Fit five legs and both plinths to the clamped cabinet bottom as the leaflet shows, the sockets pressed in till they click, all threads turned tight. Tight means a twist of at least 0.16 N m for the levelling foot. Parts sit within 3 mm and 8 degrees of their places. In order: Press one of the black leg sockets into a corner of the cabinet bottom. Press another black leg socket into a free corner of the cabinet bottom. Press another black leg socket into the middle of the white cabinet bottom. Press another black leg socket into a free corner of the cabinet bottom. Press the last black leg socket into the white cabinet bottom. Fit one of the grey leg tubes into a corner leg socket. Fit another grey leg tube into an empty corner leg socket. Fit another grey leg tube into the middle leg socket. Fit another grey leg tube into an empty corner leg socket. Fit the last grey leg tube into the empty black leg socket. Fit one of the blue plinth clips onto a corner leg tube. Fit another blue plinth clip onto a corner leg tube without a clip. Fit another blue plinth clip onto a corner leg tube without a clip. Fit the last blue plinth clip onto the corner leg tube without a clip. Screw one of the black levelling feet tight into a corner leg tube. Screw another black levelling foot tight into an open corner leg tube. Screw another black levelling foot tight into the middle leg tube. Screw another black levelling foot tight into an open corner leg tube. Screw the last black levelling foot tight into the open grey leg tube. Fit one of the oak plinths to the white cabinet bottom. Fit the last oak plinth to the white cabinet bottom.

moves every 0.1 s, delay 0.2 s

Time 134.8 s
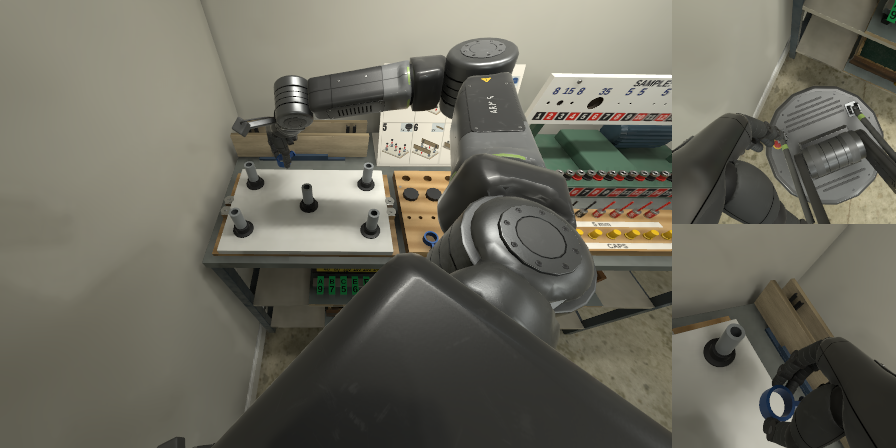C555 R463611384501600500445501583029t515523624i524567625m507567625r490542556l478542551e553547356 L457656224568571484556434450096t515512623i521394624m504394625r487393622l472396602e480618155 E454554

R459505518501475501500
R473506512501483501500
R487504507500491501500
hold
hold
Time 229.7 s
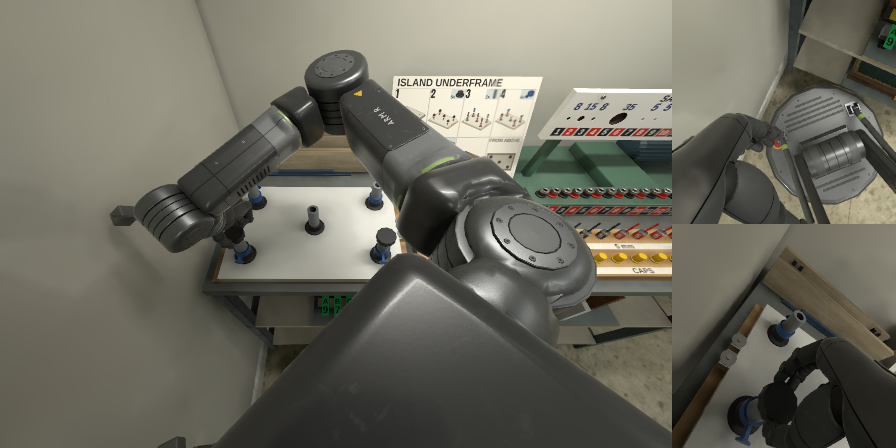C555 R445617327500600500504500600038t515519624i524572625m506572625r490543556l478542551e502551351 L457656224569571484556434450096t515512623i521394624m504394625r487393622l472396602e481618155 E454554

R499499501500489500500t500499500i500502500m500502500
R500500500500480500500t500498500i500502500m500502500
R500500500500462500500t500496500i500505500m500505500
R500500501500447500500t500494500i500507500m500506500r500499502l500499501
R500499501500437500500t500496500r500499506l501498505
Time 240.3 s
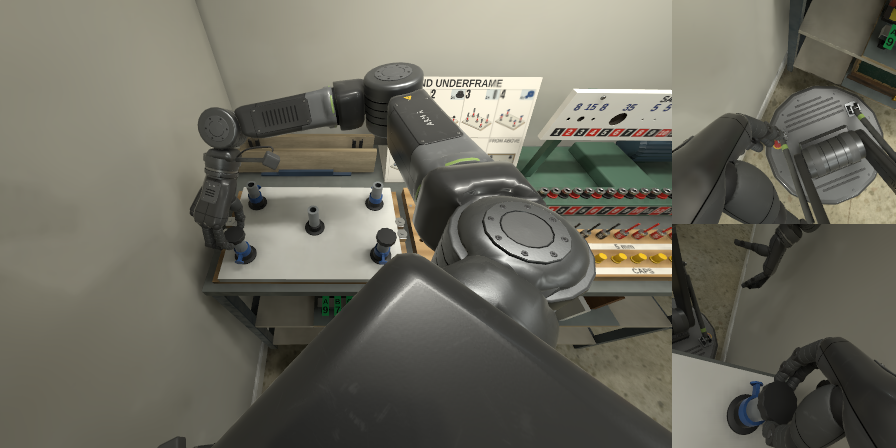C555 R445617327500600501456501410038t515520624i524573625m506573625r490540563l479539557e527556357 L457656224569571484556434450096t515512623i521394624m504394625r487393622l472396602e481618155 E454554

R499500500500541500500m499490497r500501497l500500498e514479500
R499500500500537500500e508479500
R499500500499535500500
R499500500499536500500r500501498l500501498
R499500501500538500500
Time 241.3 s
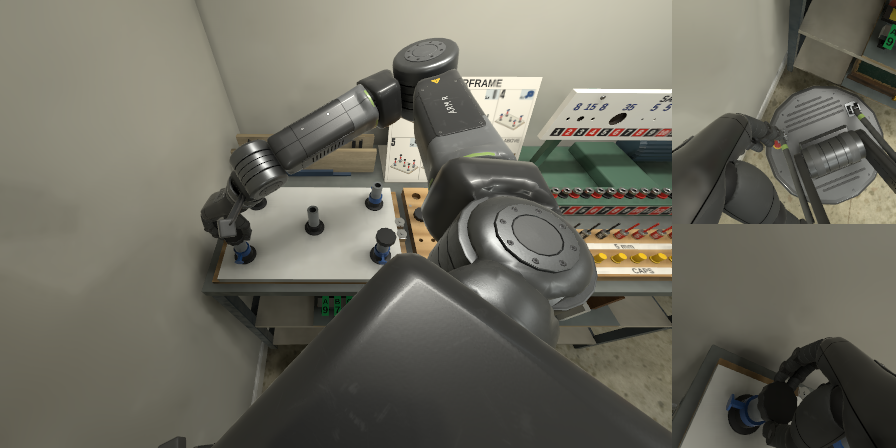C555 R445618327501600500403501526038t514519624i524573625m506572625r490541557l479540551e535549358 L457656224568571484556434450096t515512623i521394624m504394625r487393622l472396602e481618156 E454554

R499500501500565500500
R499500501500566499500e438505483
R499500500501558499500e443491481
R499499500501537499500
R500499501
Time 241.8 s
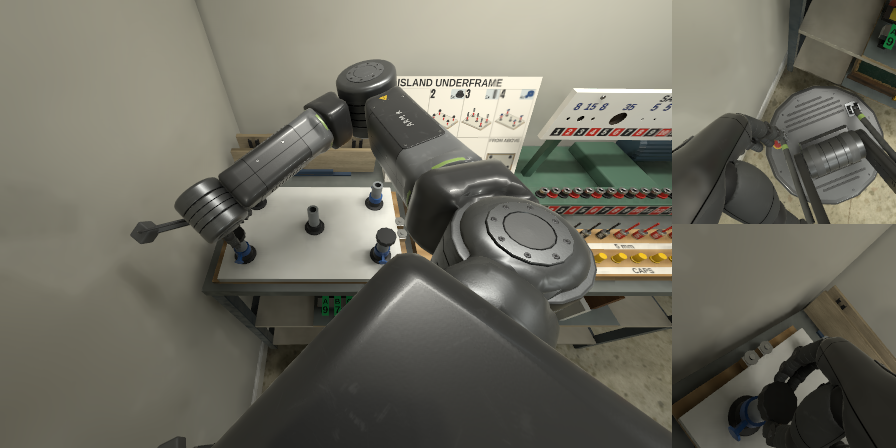C555 R445618328500600499472501596038t514519624i524572625m506572625r490543556l478542551e511555354 L457656224568571484556434450096t515512623i521394624m504394625r487393622l472396602e481618156 E454554

hold
R501499501500500499500
R500499501
hold
Rt502512498i499494499m500494498e498495499
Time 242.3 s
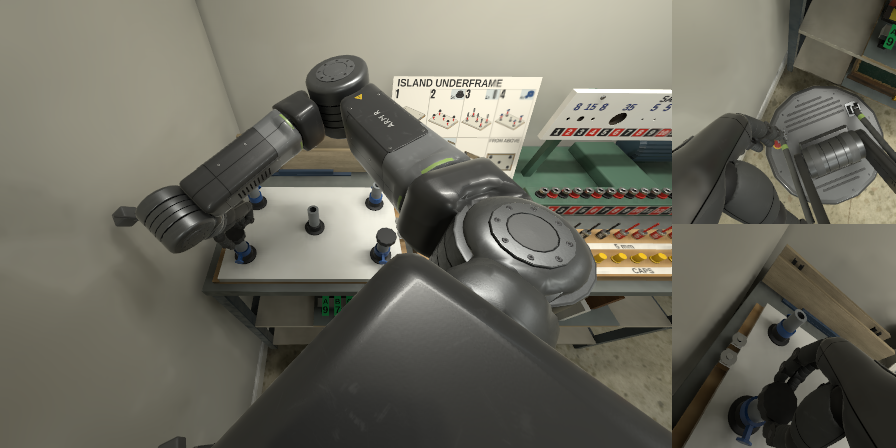C555 R445618328500600500504500600038t514519624i524572625m506572625r490543556l478542551e503553351 L457656224569571484556434450096t515512623i521394624m504394625r487393622l472396602e481618156 E454554

Rt500503500i500499500m500499500
R499500501500499500500t500499500i500501500m500501500e499490500
R499500500500498500500t500499500i500502500m500502500e499490500
R500500500500495500500t500499500i500502500m500502500e500488500
R500500500500488500500t500498500i500503500m500503500e507492503
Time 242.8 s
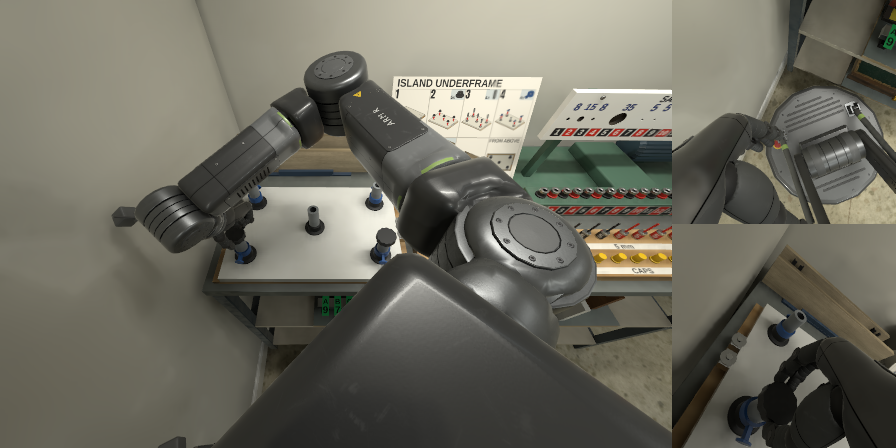C555 R445618328500600500504500600040t514518624i524573625m506573626r490543556l478542551e502551351 L457656224569571484556434450096t515512623i521394624m504394625r487393622l472396602e481618156 E454554

R500500501500477500500t500494500i500506500m500507500r500499502l500499501
R499499501499459500500t501495500r500496504l500500503
R500500501499444500500t501497500i500504500r500499505l500499504
R500499500500435500500r500499503l501497504
R500499500500436501500r500501505l501498505e559490511
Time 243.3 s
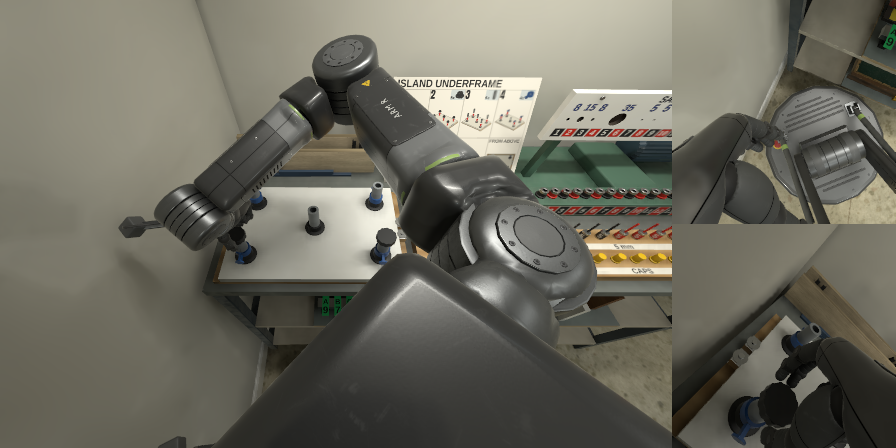C554 R445618328501600500474501597052t514513624i524579625m506580626r490542558l478541552e508547353 L457657224569571484556434450096t515512623i521394624m504394625r487393622l472396602e481618156 E454554

R499499500500439501500
R499499500500444501500
R499499500500453501500r500500502l500500502e522483499
R498499500499463501500
R498499500499470500500r500499501
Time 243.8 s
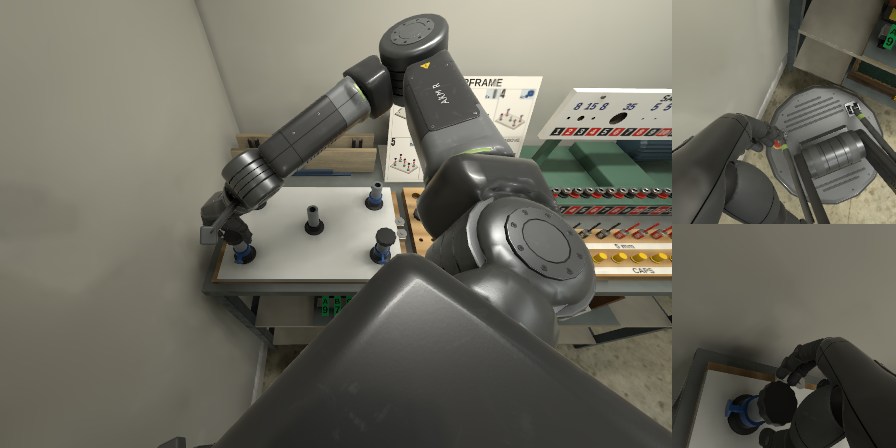C555 R445618327501600501404501528054t515512624i524581625m506582626r490541564l478539558e532542357 L457656224569571484556434450096t515512623i521394624m504394625r487393622l472396602e481618155 E454554

R499500500499473500500r500499501
R499499501500474500500e498494499
R498499501500473500500e502512502
R499500500500471500500e506531505
R500500500500470500500e504539504
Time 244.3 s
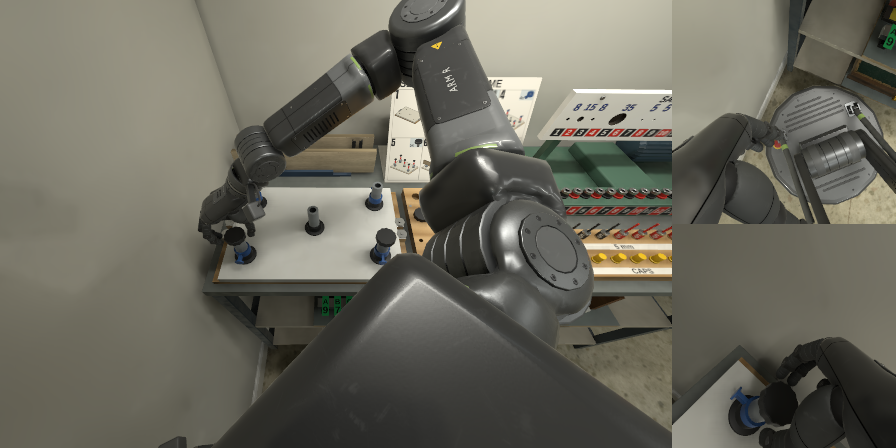C555 R445618327500600500403501475054t515512624i524581625m506582626r490540566l478539560e533534356 L457657224569571484556434450096t515512623i521394624m504394625r487393622l472396602e481618156 E454554

R500499500500470501500e502537503
R499500500500464500500e493541501
R500501499500451500500e476542498
R499498499500440500500
R499500499500434500500
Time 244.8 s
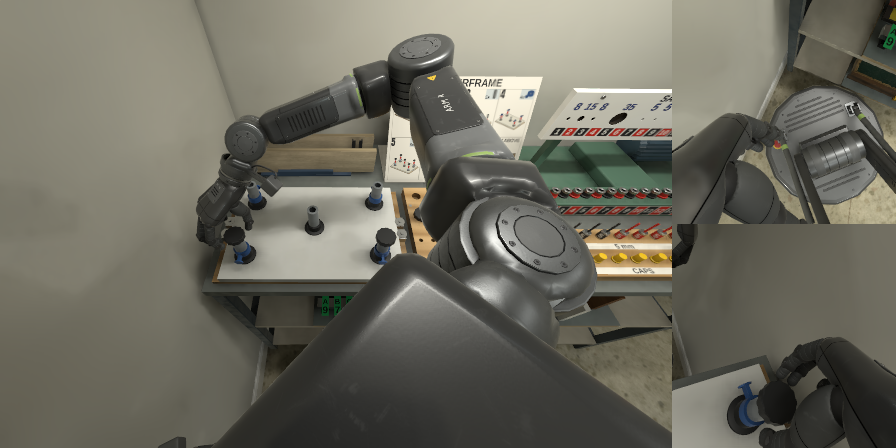C555 R445617327500600501427501432054t515512624i524581625m506582626r490540566l478539560e533550358 L457656224569571484556434450096t515512623i521394624m504394625r487393622l472396602e481618155 E454554

R499500499500444500500
R499499500500468500500
hold
hold
hold
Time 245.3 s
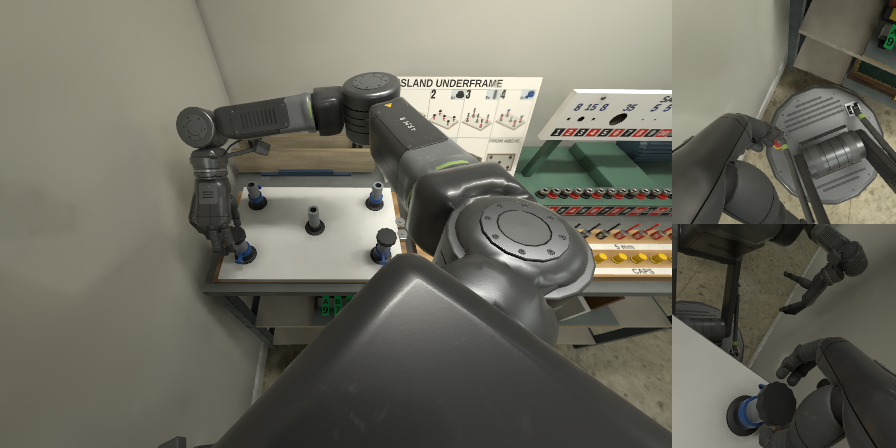C555 R445618327499600500506500400054t515512624i524581625m506582626r490540566l478539560e515559355 L457657224569571484556434450096t515512623i521394624m504394625r487393622l472396602e481618155 E454554

hold
hold
Rt500505500i500495500m500495500
hold
Rt500505500i500495500m500495500
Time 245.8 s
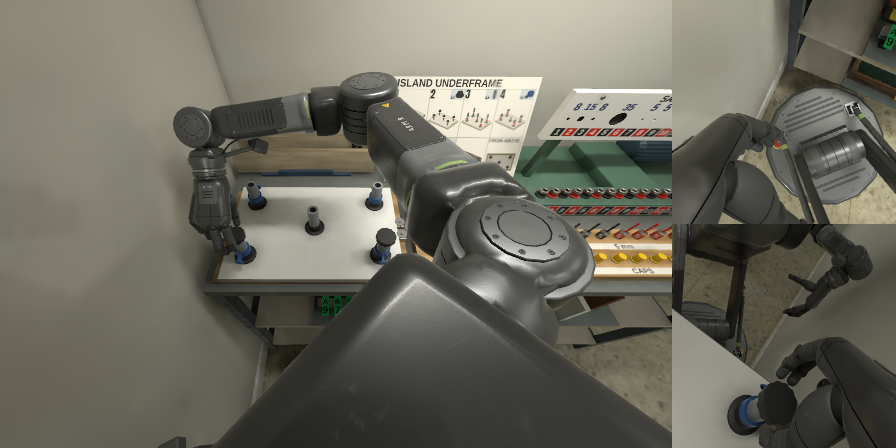C555 R445617327499600500507500400054t515512624i524581625m506582626r490540566l478539560e515559354 L457656224569571484556434450096t515512623i521394624m504394625r487393622l472396602e481618155 E454554

R500500500500501500500t500504500i500495500m500495500
R500500500500502500500t500504500i500495500m500495500
R499500500500505500500t500504500i500495500m500495500e502497501
R499500500500514500500t500499500i500501500m500498500e510497503
R499500500500526499500t501507499i499497500m500497499r500500499l501500499
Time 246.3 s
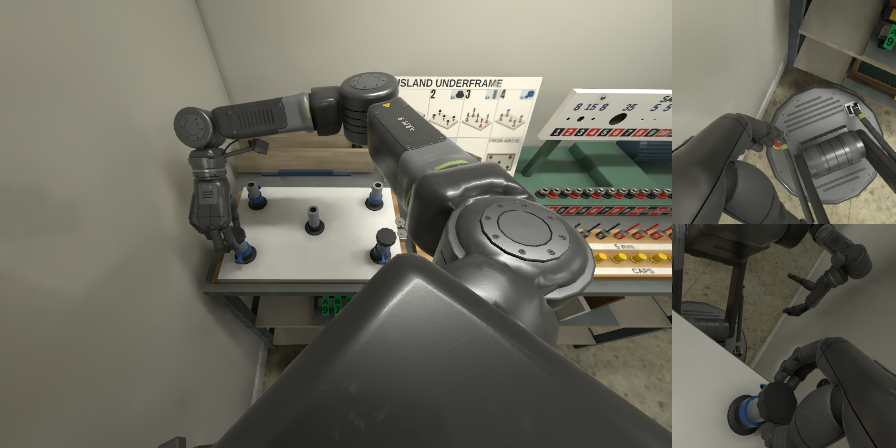C555 R445618327499600500506500400041t515518625i524574625m506574626r490540566l478539560e515559355 L457656224569571484556434450096t515512623i521394624m504394625r487393622l472396602e481618155 E454554

R500500501500542500500t502514498i499494499m500494498r500500497l501500497
R500500501500554500500t502520496i499490498m500492497e545493507
R500499501500555501500r500500497e544482506
R499499500500551501500t502520496i499489498m500490497r500500497l501500497e529469503
R499499500500546500500t503519496e517459501
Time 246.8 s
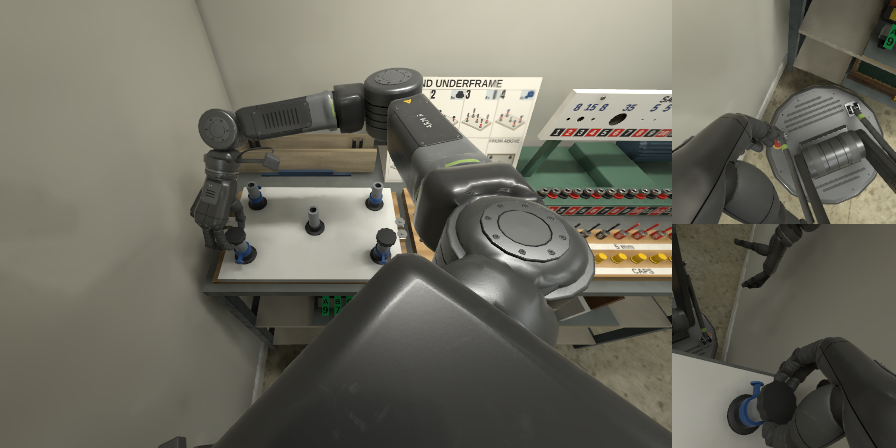C555 R445618327500600501456501410038t514519624i524573626m506572625r490540564l479539557e527558357 L457657224569571484556434450096t515512623i521394624m504394625r487393622l472396602e481618155 E454554

R499499500500540500500r500500497e508460500
R499500500500535500500r500500497l500500498e501469498
R499500500499531500500
R499500500499531500500
R499500500500534500500r500501498l500501498
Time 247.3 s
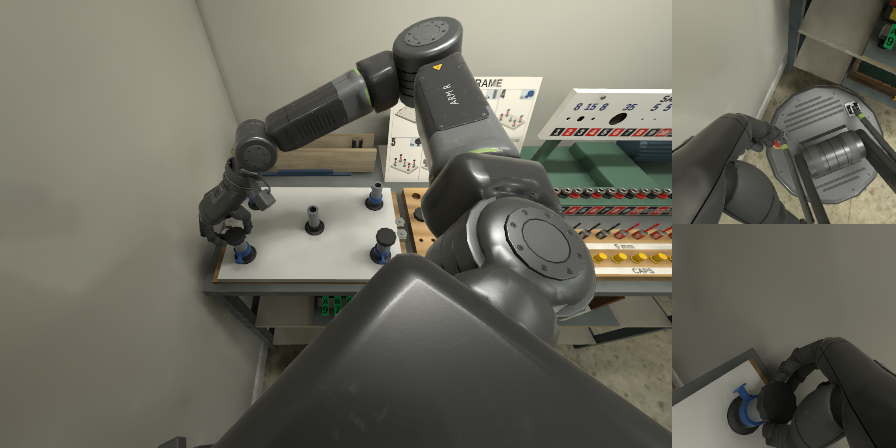C555 R445618327500600501407501463038t514519624i524572626m506572625r490540560l479539554e536542358 L457656224569571484556434450096t515512623i521394624m504394625r487393622l472396602e481618156 E454554

R499500500500537500500e496511501 Le500501500
R499500501500540500500
R499500501500546500500m500491498r499501499l500501499
R498500501500556500500e462513498
R498500501500562500500
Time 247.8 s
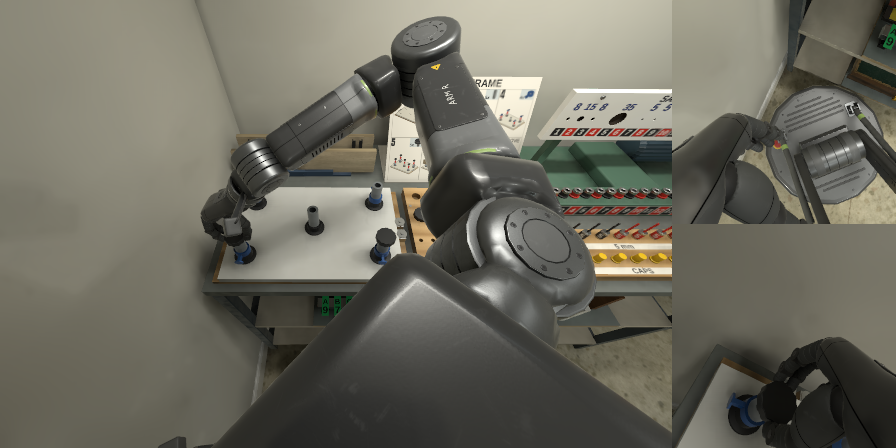C555 R445618327501600500402501519038t514519624i524572626m506572625r491541557l479540552e534543358 L457656224569571484556434450096t515512623i521394624m504394625r487393622l472396602e481618155 E454554

R498500501500565500500r500502499l500501500
R499500501500565499500e442515486
R500500500500564499500e442507481
R500500500501548498500e458498485
R499500500501525499500
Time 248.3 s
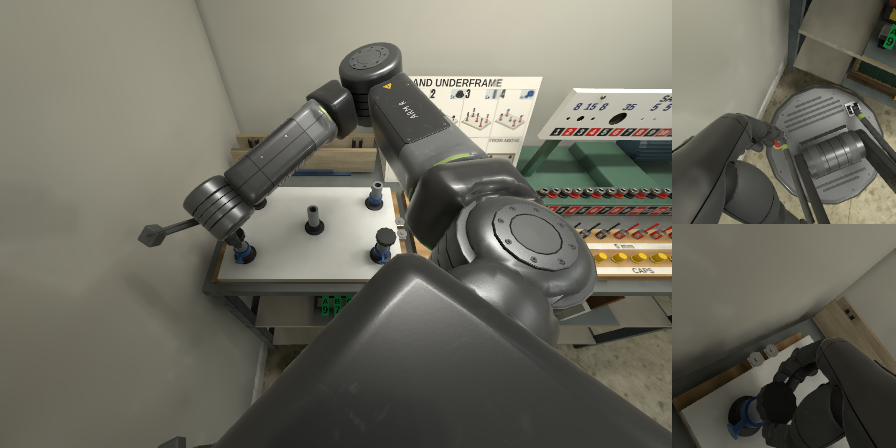C555 R445618328499600499462501593038t514519624i524572626m507572626r490543556l478542551e513551355 L457656224568571484556434450096t515512623i521394624m504394625r487393622l472396602e481618156 E454554

R500500501500507499500
hold
Rt504520496
hold
Rt504518497i498491498m499492498
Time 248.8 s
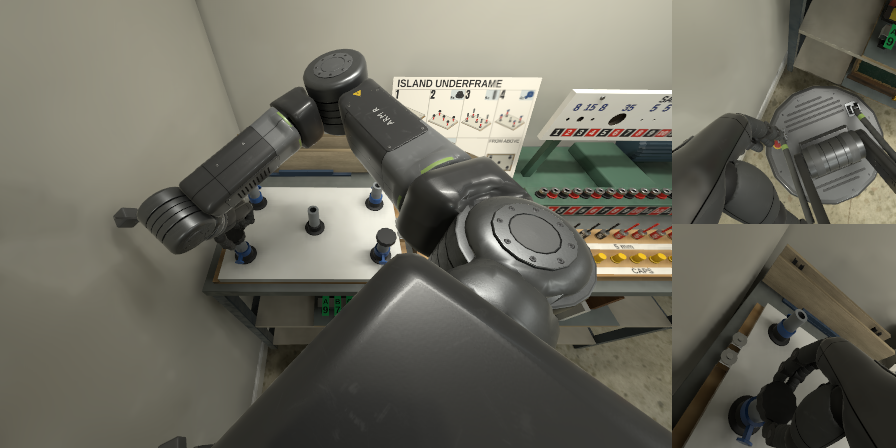C554 R445618328500600500504500600038t514519624i524572626m507572626r490543556l478542551e502551351 L457657224569571484556434450096t515512623i521394624m504394625r487393622l472396602e481618156 E454554

Rt501508499i499496499m500496499
Rt499500500i501500500m500501500
R499500501500499500500t499499500i501501500
R499500501500498500500t499499500i500502500m500502500
R499500500500491500500t500498500i500502500m500502500
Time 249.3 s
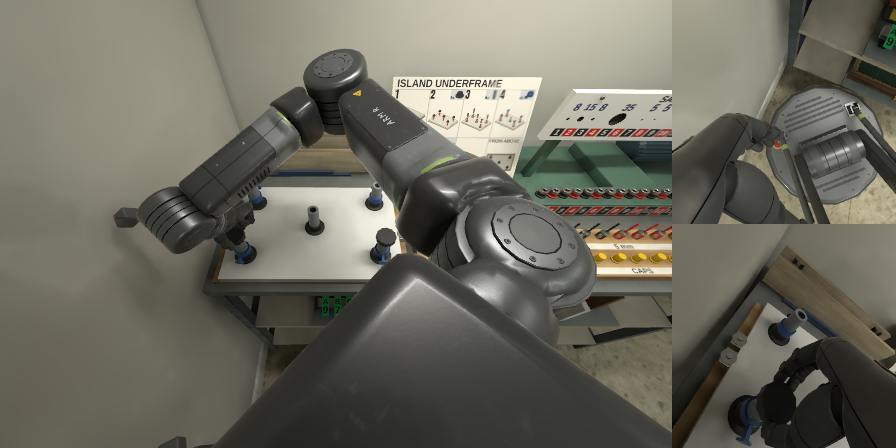C555 R445618328500600500504500600040t515518625i524573626m506572626r490543556l478542551e502551351 L457657224569571484556434450096t515512623i521394624m504394625r487393622l472396602e481618156 E454554

R499500500500483500500t500497500i500504500m500504500
R499499501500467500500t500494500i500507500m500508500r500498504l501498502e523488509
R500499501500451500500t500496500i499506500r500499504l500499503
R500499500500439500500r500498507l501498506e553486515
R500500500500435500500t501500500m500501500e559487513
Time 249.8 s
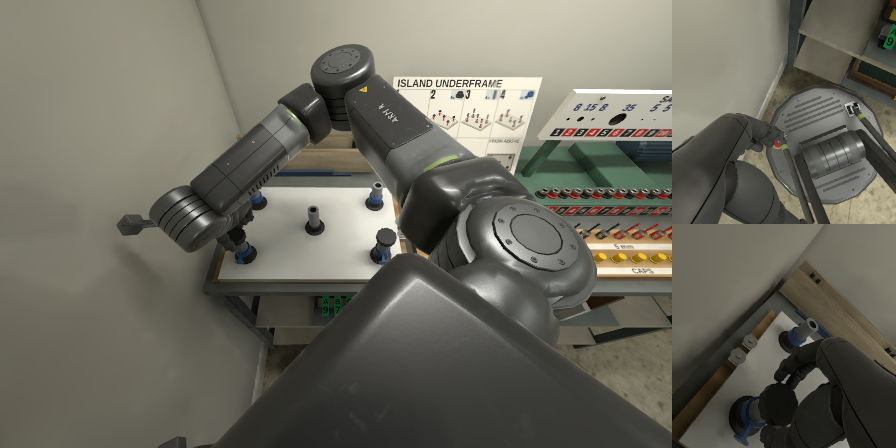C555 R445618328500600500482500598048t515514625i525578626m506577626r490542556l478541551e506549352 L457657224569571484556434450096t515512623i521394624m504394625r487393622l472396602e481618156 E454554

R500499500500437500500r500500504l500500502
R500499500499442501500r500500502l500500502e545487504 Le500500500
R499499499499449501500r500500502
R498499500499459501500l501499503e514477498
R498500500499469500500r500500502l500500501
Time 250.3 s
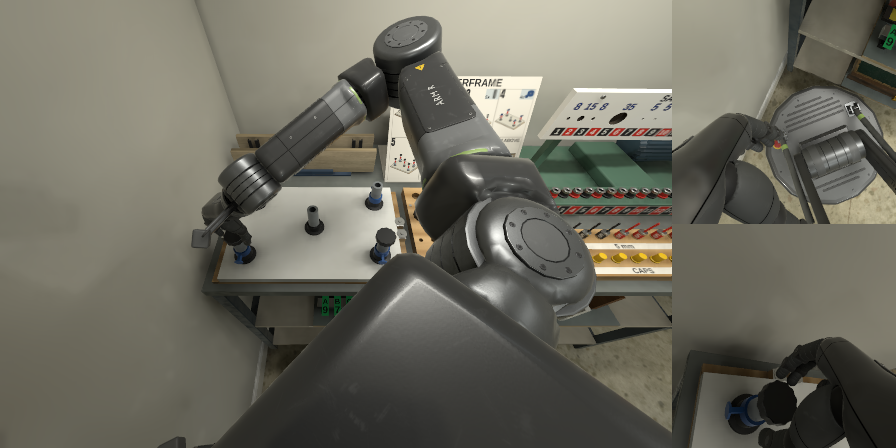C555 R445618327501600501407501537054t515512625i524581626m506582626r490541564l478540557e530542357 L457656224569571484556434450096t515512623i521394624m504394625r487393622l472396602e481618155 E454554

R498499501500474500500l500500501
R499500500500476500500
R499499501500476500500
R499500501500474500500e501510502
R499499500500473500500e508531506
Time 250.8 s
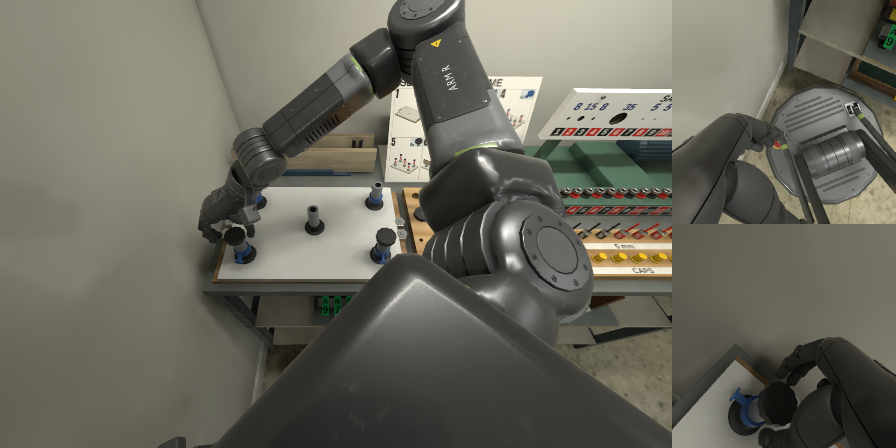C555 R445618327501600501402501482054t515512625i524581626m506582626r490541566l478539559e532532356 L457656224569571484556434450096t515512623i521394624m504394625r487393622l472396602e481618156 E454554

R500501500499472500500e510544507 Le501500500
R500499500500472500500e503541504
R500500500500467500500e497542502
R500500500500455500500e482541499
R500501499500442500500
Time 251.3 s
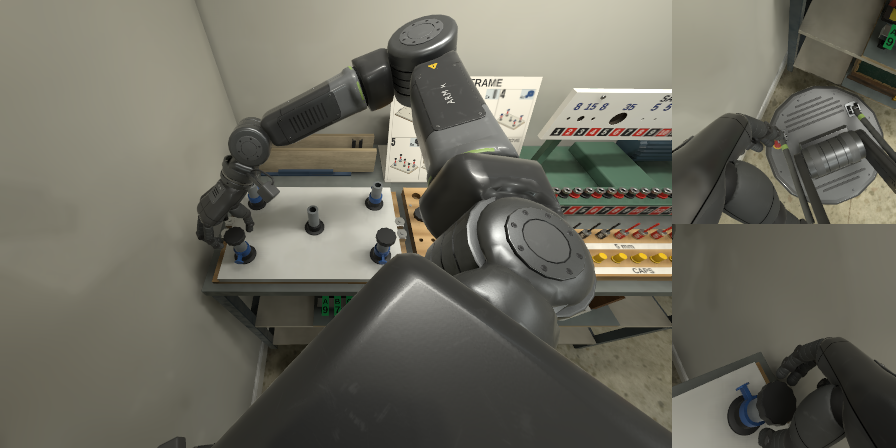C555 R444618327500600501419501442054t515512625i524581626m506582626r490541566l478539559e533544358 L457656224568571484556434450096t515512623i521394624m504394625r487393622l472396602e481618155 E454554

R499499499500436500500
R498499499500441500500
R498499500500463500500
R499499500500485500500
hold
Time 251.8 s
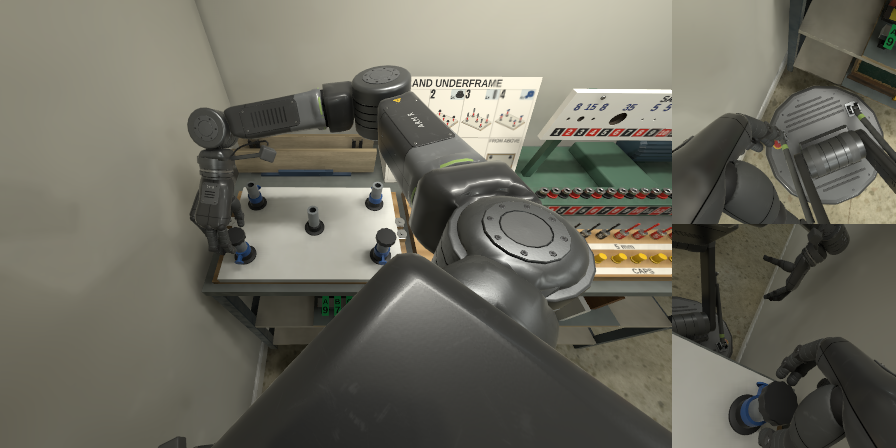C555 R445618327499600500494500400054t515512625i524581626m506582626r490541566l478539559e518558355 L457656224569571484556434450096t515512623i521394624m504394625r487393622l472396602e481618155 E454554

hold
R500500500
hold
Rt500504500i500496500m500495500
Rt500505500i500495500m500494500
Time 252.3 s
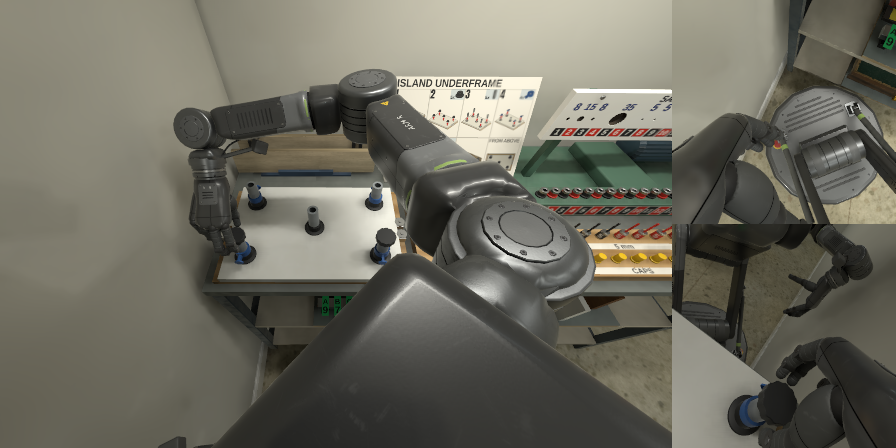C555 R445618327499600500507500400054t515512625i524581626m506582626r490541566l478539559e514558354 L457656224569571484556434450096t515512623i521394624m504394625r487393622l472396602e481618156 E454554

Ri500495500m500494500
Rt500504500i500494500m500494500
R500499500500501500500t500504500i500494500m500494500
R500500500500503500500t500504500i500494500m500494500
R499500500500507500500t500501499i500498499m500498499e505496502
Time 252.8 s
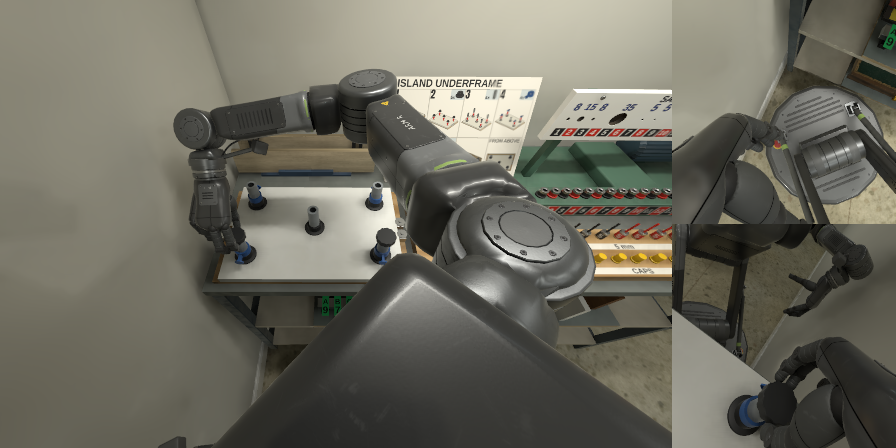C555 R445618327499600500507500400043t515517625i524575626m506575626r490541566l478539559e514558354 L457656224569571484556434450096t515512623i521394624m504394625r487393622l472396602e481618156 E454554

R499500500500516500500t500509498i499496499m500496498r500500499l501500499
R499500501500528500500t501516497i499494498m500493497r500500497l501500497
R500500501500544500500t502520496i499492498m500491497
R500500501500553500500r500500497e543492506
R500499501500554500500i499491498r500500497l500500498
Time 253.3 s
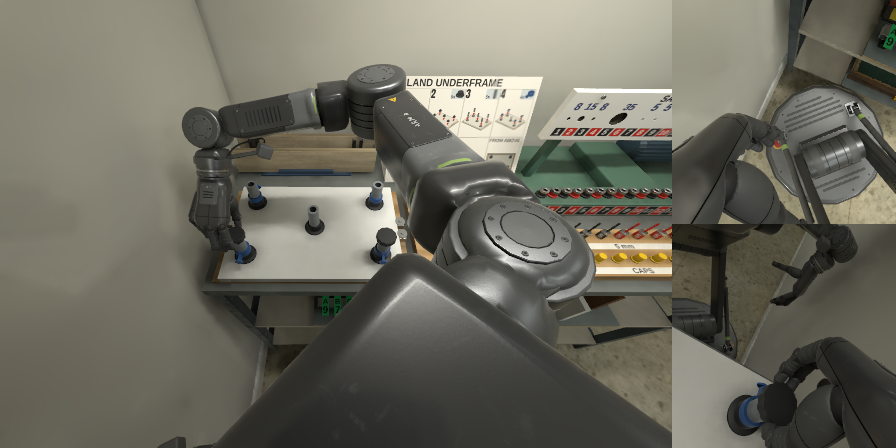C555 R445618327499600500487500401039t514518624i524572625m506572625r490541565l479539558e520557356 L457656224569571484556434450096t515512623i521394624m504394625r487393622l472396602e481618156 E454554

R499499501500550500500m499490497l501500498e531476503
R499500500500545500500r500500497l501501498
R499500500500541500500r500500497l500501498
R500499500500538500500e512492500
R499500500500537500500t503518497r500501497l500500498e508504500 Le499498499
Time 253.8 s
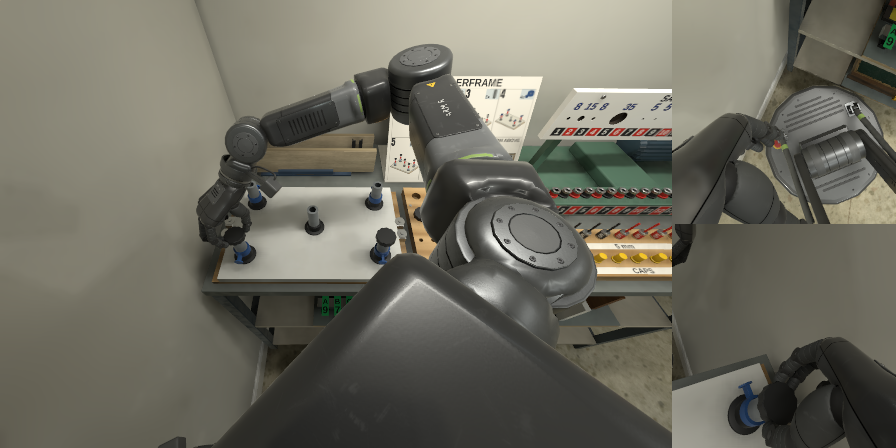C555 R445618327500600501418501443038t515519624i524572625m506572625r490541561l479540555e535549358 L457656224569571484556434450096t515512623i521394624m504394625r487393622l472396602e481618156 E454554

R499500500500538500500
R499499501500540500500l500501498
R499500501500542500500r499501498
R498500501500548500500
R498500501500554500500e464513498
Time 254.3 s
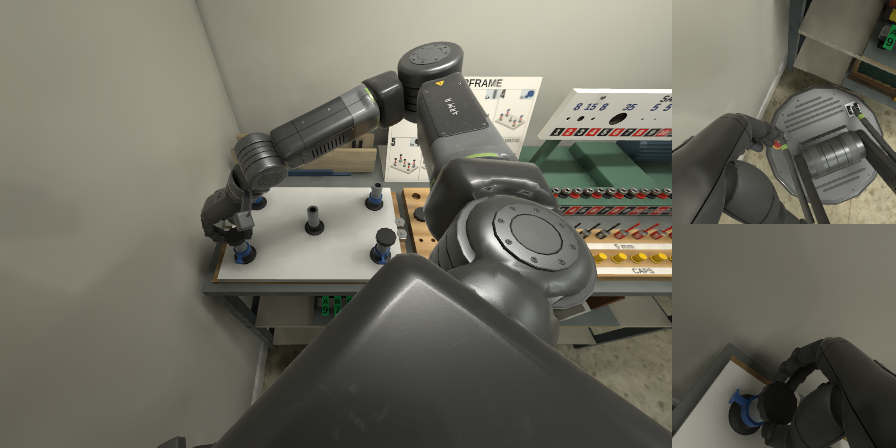C555 R445618327501600501400501503038t515519624i524572625m506572625r490541557l479540552e538551358 L457656224569571484556434450096t515512623i521394624m504394625r487393622l472396602e481618155 E454554

R498500501500560500500
R499500501500559500500
R499499500501542499500e458510492
R499499500501520499500
hold
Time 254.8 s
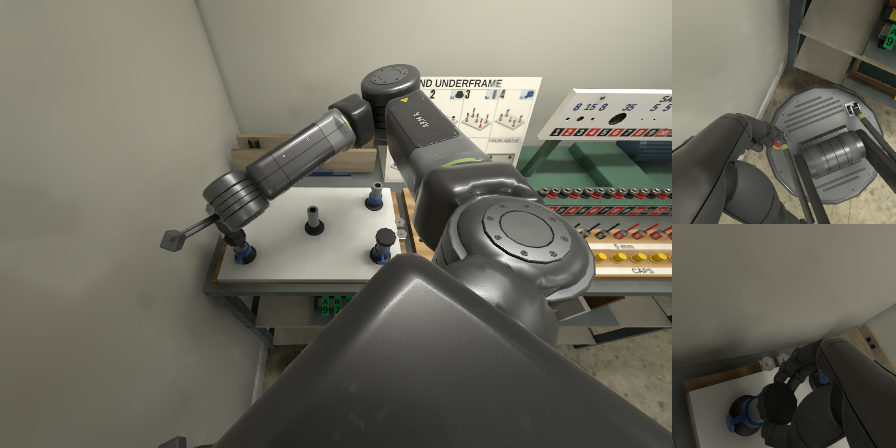C555 R445619328500600499439500579038t515518624i524572625m506571625r490542556l478541551e522558356 L457657224568571484556434450096t515512623i521394624m504394625r487393622l472396602e481618155 E454554

hold
hold
Rt501511498i499495499m500495499
Rt500501500i500499500m500499500
R499500501500498500500t500499500i500501500m500501500
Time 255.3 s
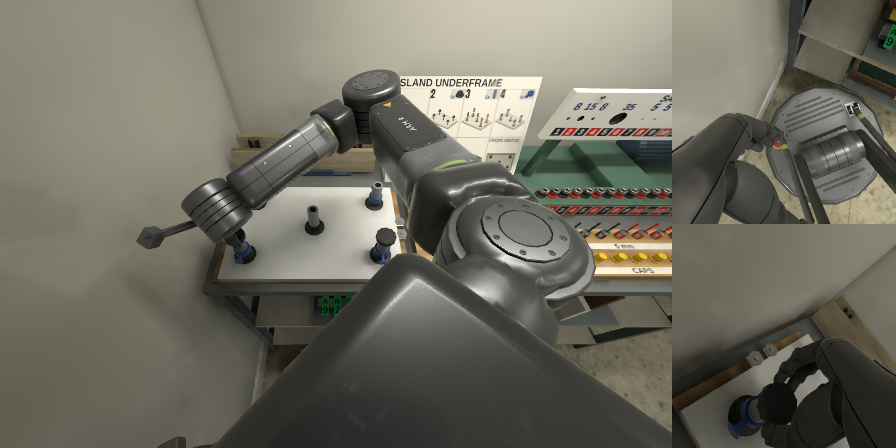C555 R445618327500600500454500589038t515518624i524572625m506571625r490542556l478541551e516559355 L457656224569571484556434450096t515512623i521394624m504394625r487393622l472396602e481618155 E454554

R499500501500496500500t500499500i500502500m500502500
R500500500500489500500t500499500i500503500m500502500
R500499500500480500500t500498500i500503500m500503500
R500500500500464500500t500494500i500507500m500507500r500499502l500499502e535490507
R499500500500454500500t500496500m500507500r500498506l500499503
R500499500500464500500
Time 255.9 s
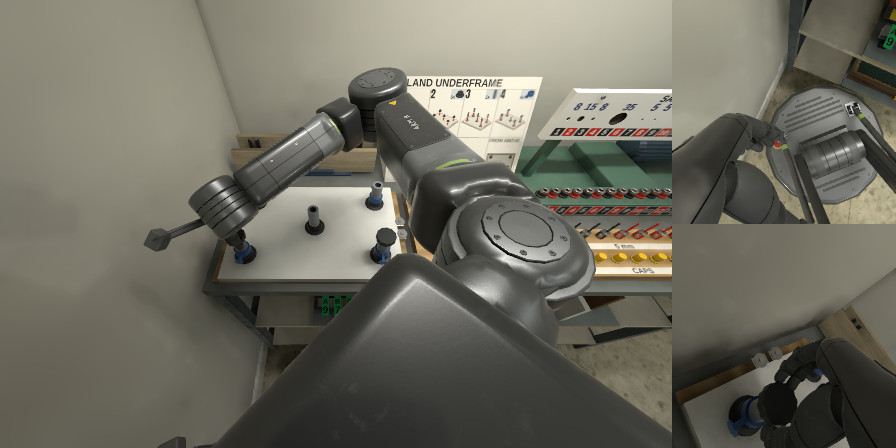C555 R445618327500600500442500581044t515516624i524575625m506574625r490542556l478541551e520558356 L457656224569571484556434450096t515512623i521394624m504394625r487393622l472396602e481618156 E454554

R500499501500482500500l501499505
Rr500500502
Rr500500502l501499504
Rr500500502l500500502
Rt500505500i500495500m500495500r500500503l500500502
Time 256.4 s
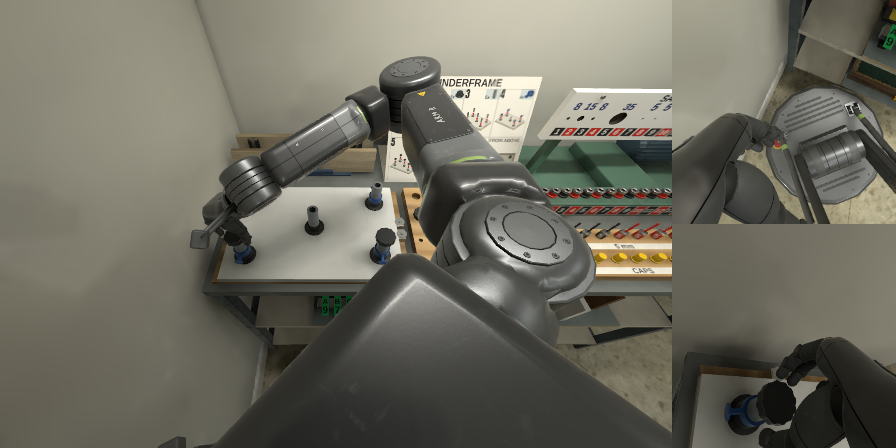C555 R445618328501600501412500547054t515512624i524581625m506581626r490540562l479539557e532555358 L457656224569571484556434450096t515512623i521394624m504394625r487393622l472396602e480618155 E454554

R499500500499501500500
Rt500505500i500495500m500495500
R498500501500501500500t500504500i500495500m500495500
Rt500504500i500495500m500495500
R499500501500501500500t500504500i500496500m500495500
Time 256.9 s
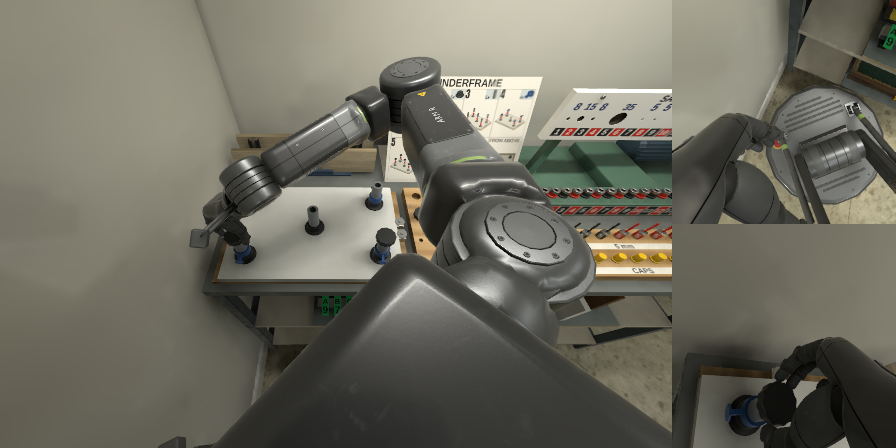C555 R445618327500600500412500548045t515516625i524576625m506577626r490540566l478539560e532555358 L457656224569571484556434450096t515512623i521394624m504394625r487393622l472396602e481618155 E454554

R499500500500502500500t500499500i500501500m500494500
R499500500500503500500t500507499i499498500m500497499
R499501500500511500500t501514498i499495499m500495498r500500497l501500497
R500501501500524500500t501518497i499493499m500495498e480504498
R500501501500535500500t501514498r500500497
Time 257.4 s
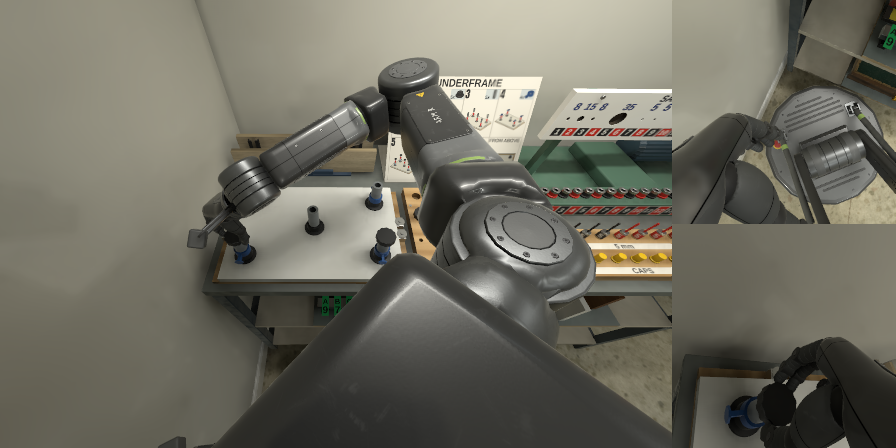C555 R444618328500600500414500550041t515516625i524573625m506571626r490540566l478539560e531555358 L457656224569571484556434450096t515512623i521394624m504394625r487393622l472396602e481618155 E454554

R499502501500541499500t503515497m500493498r500500497l501500497
R499502501500542499500t505517497i499492499e460512491
R499502500500542499500t507518496i499492498m500492497r500500497
R499501500500534500500r500501497l500500498
Rt510517497l500500498
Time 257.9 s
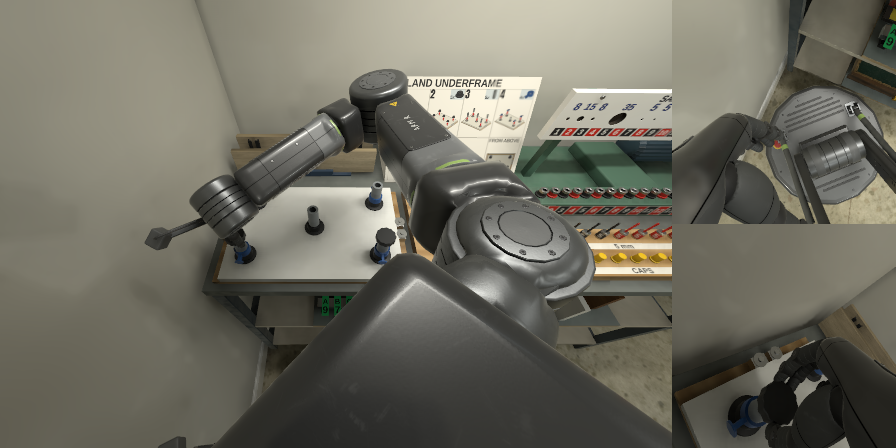C555 R445619328500600500452501587038t511519624i524572625m506572625r490540561l479539555e518559355 L457656224568571484556434450096t515512623i521394624m504394625r487393622l472396602e481618156 E454554

R500501501500507499500
Rt511517497r500501498l500501498
R500501501500501500500
Rt511518497
R499501501t512518497i498492499r500501499l500501499
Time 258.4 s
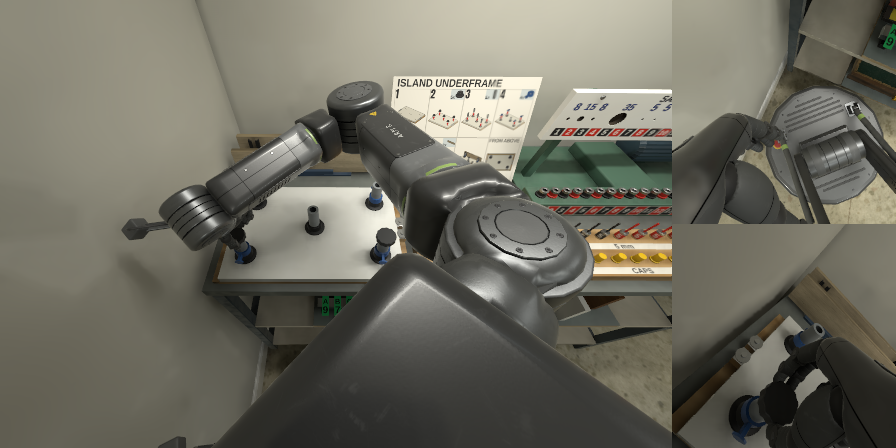C555 R445619328501600500480500598038t511519624i525572625m507572625r490541558l479540553e510562353 L457656224569571484556434450096t515512623i521394624m504394625r487393622l472396602e481618156 E454554

Rt509513498i498494499m499493498
R499500501t503505500i499498500m500498500
Rt499500500i500501500m500501500r500499501l500499501
Rt499499500
R499499501t500499500i500502500m500502500e498496500
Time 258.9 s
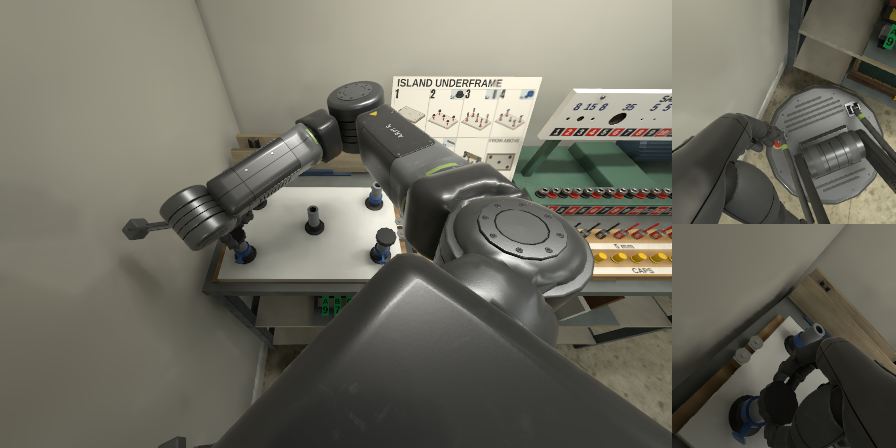C555 R445619328500600500479500598039t512518624i525572625m506572625r490542556l478541551e510562353 L457656224569571484556434450096t515512623i521394624m504394625r487393622l472396602e481618156 E454554

R499491501t500498500i500503500m500503500e497486501
R500482501t501495500i500506500m500506500r500500501l501500501e498477502
R502481504t502492500i500510500m500509500r500500503e503479503
R508487509500499500500t503494500i499508500r500499504l501499505
R518493520500497499500
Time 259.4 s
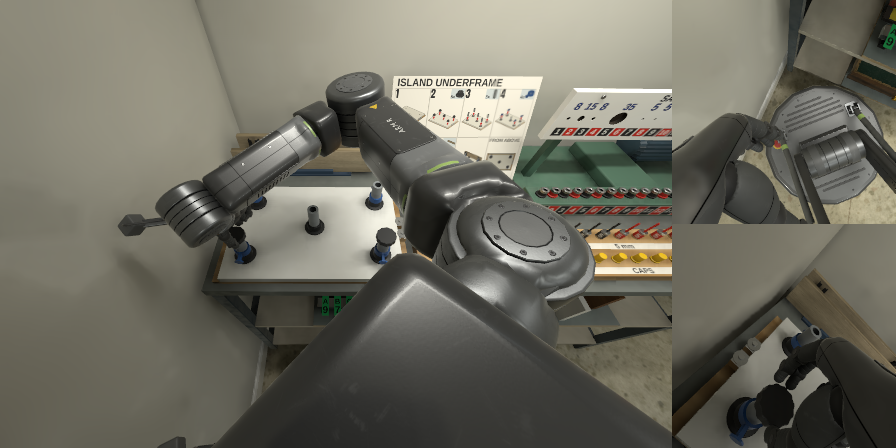C555 R445616328500600500480500598046t511515624i525576625m507577625r490541558l478540552e510558353 L457656224569571484556434450096t515512623i521394624m504394625r487393622l472396602e481618155 E454554

R530494530500495500500t502499500r499501504
R542496538500493500500r500501503l500500502e567490511
R552498541500492500500r500501503l500500502e582493506
R558499540500492500500r500500502e589497497
R561499537500492500500l500500502
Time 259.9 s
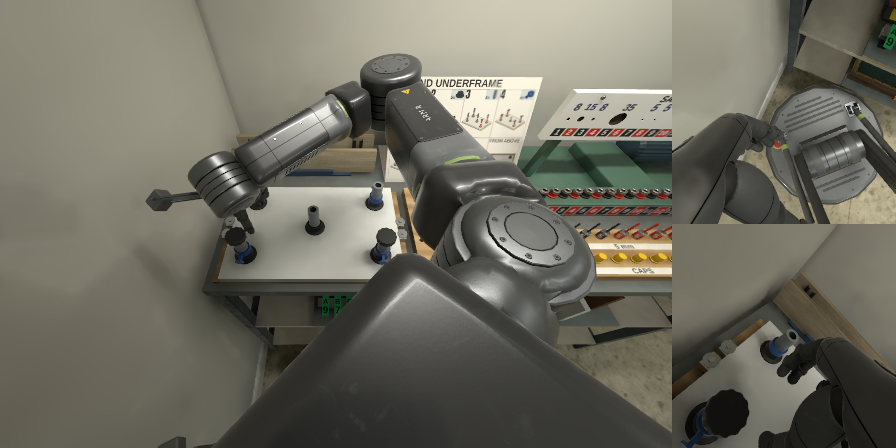C555 R455612338500600500474500597059t514509624i524584625m507584625r490541563l479539557e527553357 L457656224569571484556434450096t515512623i521394624m504394625r487393622l472396602e481618155 E454554

R562500533500491500500r500499501
R564501531500491500500
R566502527500491499500
R567502524500492499500
R567503520500492500500
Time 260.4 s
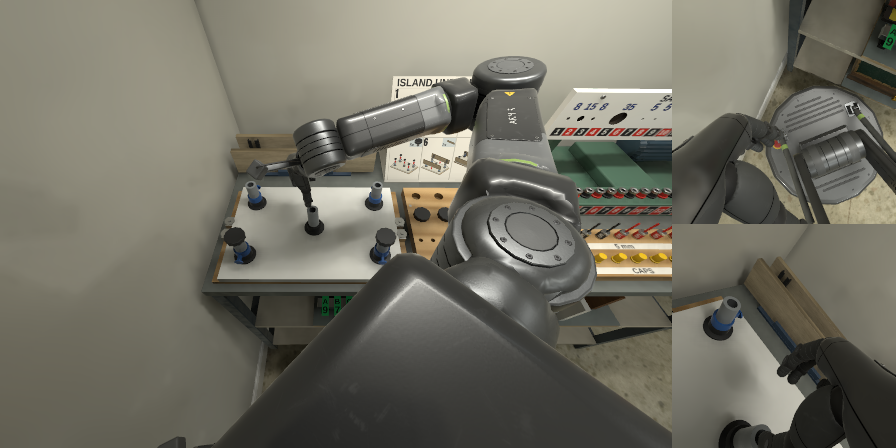C555 R484612356500600500460500592060t515509624i524584625m507584625r490540566l478539560e571552350 L457656224569571484556434450096t515512623i521394624m504394625r487393622l472396602e480618155 E454554

R569504518500491500500e562495434
R569505514500491500500e553495431
R568505510500492500500
R570506507500492500500
R570506505501492500500
